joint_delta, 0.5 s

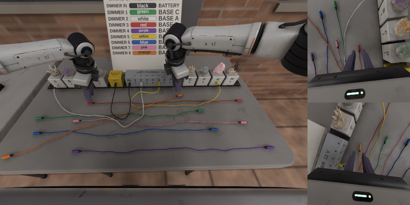R joints 96 15 -106 74 -93 82 133, 565 -112 81, 14 -18 -97, -95 -30 -8, 26. L joints 90 40 -101 84 -101 92 137, 522 311 62, -1 29 -96, 100 4 0, 26. Torso joints 284. Base. Head 0 53. Camera 144 0 506, 61 0 -79, 0 -100 0

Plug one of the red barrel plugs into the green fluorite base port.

L458508484485465448480500 B500500500 E501500
